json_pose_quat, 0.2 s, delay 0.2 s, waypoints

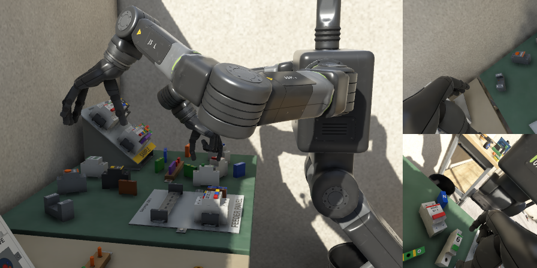R 334 -70 101, 1 1 -100, -99 -13 -1, 41, tips 15 8 124, 15 85 125, 6 44 74, -10 40 66, -21 39 59. L 524 295 285, 0 0 -100, -100 0 0, 96, tips 15 12 123, 21 -106 124, 4 -106 125, -13 -107 122, -28 -104 102. Base. Camera 160 1099 458, 16 -96 -23, -99 -16 1
{"right": {"position": [0.334, -0.070, 0.101], "rotation": [0.004, -0.751, 0.660, 0.000], "gripper": 0.041, "thumb": [0.015, 0.008, 0.124], "index": [0.015, 0.085, 0.125], "middle": [0.006, 0.044, 0.074], "ring": [-0.010, 0.040, 0.066], "little": [-0.021, 0.039, 0.059]}, "left": {"position": [0.524, 0.295, 0.285], "rotation": [0.001, 0.707, -0.707, -0.001], "gripper": 0.096, "thumb": [0.015, 0.012, 0.123], "index": [0.021, -0.106, 0.124], "middle": [0.004, -0.106, 0.125], "ring": [-0.013, -0.107, 0.122], "little": [-0.028, -0.104, 0.102]}, "base": [0.000, 0.000, 0.000]}

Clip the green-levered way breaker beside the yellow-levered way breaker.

{"right": {"position": [0.335, -0.080, 0.097], "rotation": [0.000, -0.752, 0.659, -0.002], "gripper": 0.042, "middle": [0.006, 0.043, 0.073], "little": [-0.021, 0.040, 0.059]}, "left": {"position": [0.524, 0.296, 0.284]}}
